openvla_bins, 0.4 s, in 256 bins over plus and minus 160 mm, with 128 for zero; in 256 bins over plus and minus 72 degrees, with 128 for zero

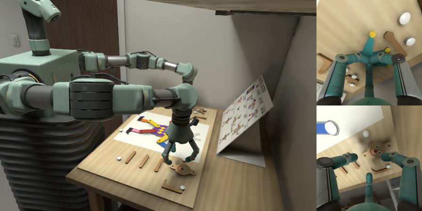R 68 188 708, -4 90 44, 25 43 -87, 61, tips 0 -38 140, 33 19 140, -34 19 140. L 163 21 1192, -3 90 44, -80 -28 53, 0, tips 0 9 132, 7 -4 132, -7 -4 132. Base. Camera 547, 4 -90 -44

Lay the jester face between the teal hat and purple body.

140 129 125 127 159 143 110 128 128 128 128 128 128 128 128 128 128 116 109 128 137 132 0 128 128 128 128 128 128 128 128 128 128 128 128
